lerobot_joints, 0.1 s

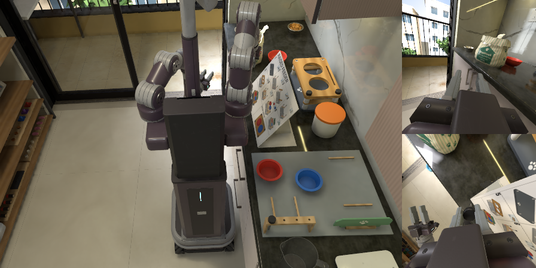R joints 17 6 27 111 -3 21 11, 418 -301 197, 23 -9 -97, -42 -91 -2, 28. L joints -30 67 39 76 1 -92 0, 529 -79 53, 88 -48 0, -48 -88 0, 36. Torso joints 766. Base. Camera -942 -28 1260, 64 1 -77, -4 -100 -4
{"right_j1.pos": 16.6, "right_j2.pos": 5.6, "right_j3.pos": 27.1, "right_j4.pos": 111.2, "right_j5.pos": -3.0, "right_j6.pos": 21.5, "right_j7.pos": 11.2, "right_grip.pos": 30, "left_j1.pos": -30.2, "left_j2.pos": 66.6, "left_j3.pos": 39.3, "left_j4.pos": 75.7, "left_j5.pos": 1.4, "left_j6.pos": -91.5, "left_j7.pos": -0.2, "left_grip.pos": 39, "t1.pos": 766.2, "forward.pos": 0.0, "left.pos": 0.0, "turn_left.pos": 0.0}

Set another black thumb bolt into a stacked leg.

{"right_j1.pos": 16.6, "right_j2.pos": 5.6, "right_j3.pos": 27.1, "right_j4.pos": 111.2, "right_j5.pos": -3.0, "right_j6.pos": 21.5, "right_j7.pos": 11.2, "right_grip.pos": 20, "left_j1.pos": -30.2, "left_j2.pos": 66.6, "left_j3.pos": 39.3, "left_j4.pos": 75.7, "left_j5.pos": 1.3, "left_j6.pos": -91.6, "left_j7.pos": -0.2, "left_grip.pos": 39, "t1.pos": 766.3, "forward.pos": 53.8, "left.pos": 0.0, "turn_left.pos": 0.1}
